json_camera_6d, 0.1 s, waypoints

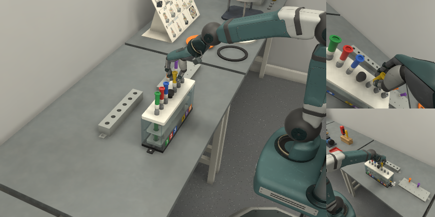R 43 -115 1332, -6 77 63, -86 -36 35, 6, tips 16 35 124, 23 56 125, 6 56 125. Base. Camera 938, 2 -79 -62
{"arm": {"position": [0.043, -0.115, 1.332], "rotation": [-0.498, 0.527, -0.689, -0.865, -0.358, 0.352], "gripper": 0.006, "thumb": [0.016, 0.035, 0.124], "index": [0.023, 0.056, 0.125], "middle": [0.006, 0.056, 0.125]}, "base": [0.000, 0.000, 0.000]}

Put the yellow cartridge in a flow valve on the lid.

{"arm": {"position": [0.044, -0.117, 1.330], "rotation": [-0.507, 0.523, -0.685, -0.860, -0.365, 0.358], "gripper": 0.000, "thumb": [0.016, 0.034, 0.124], "index": [0.023, 0.055, 0.125], "middle": [0.006, 0.055, 0.125]}, "base": [-0.001, 0.000, 0.000]}
